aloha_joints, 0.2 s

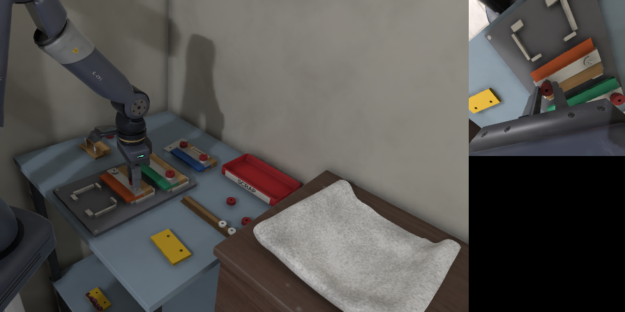R joints 37 30 109 0 41 -169, 342 -213 68, 0 0 -100, 74 67 0, 24. Torso joints 531. Camera -380 -543 652, 84 9 -53, 17 -98 10
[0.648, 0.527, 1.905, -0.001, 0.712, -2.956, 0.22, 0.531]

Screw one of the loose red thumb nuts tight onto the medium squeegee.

[0.650, 0.544, 1.911, -0.001, 0.689, -2.958, 0.00, 0.531]
